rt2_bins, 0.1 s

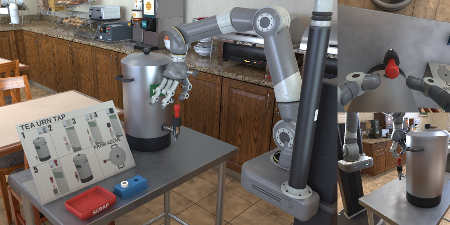R 572 110 264, -1 5 -100, -18 98 5, 40, tips 0 -33 158, 30 121 160, 0 30 160, -30 121 160. Camera -553 1044 759, 73 -58 -35, -62 -78 0

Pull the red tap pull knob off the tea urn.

0 127 128 121 128 128 128 188 128 128 128 128 129 127 128 128 128 128 129 127
